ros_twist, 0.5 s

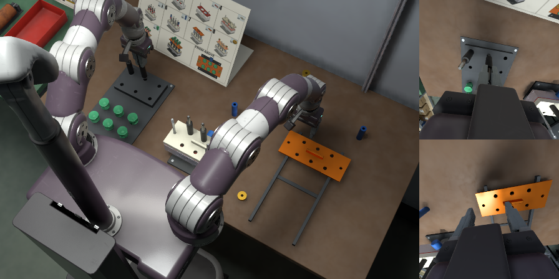R 566 -253 103, -1 0 -100, 1 -100 0, 70. L 508 325 131, 0 0 -100, 0 -100 0, 9. Base. Camera -250 -457 1573, 38 26 -89, 52 -85 -3

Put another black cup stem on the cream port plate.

right_twist: {linear: {x: 0.000, y: 0.000, z: 0.000}, angular: {x: 0.00, y: 0.00, z: 0.00}}
right_gripper: {position: 0.070}
left_twist: {linear: {x: -0.082, y: -0.148, z: 0.126}, angular: {x: 0.00, y: 0.00, z: 0.00}}
left_gripper: {position: 0.000}
cmd_vel: {linear: {x: 0.000, y: 0.000}, angular: {z: 0.000}}
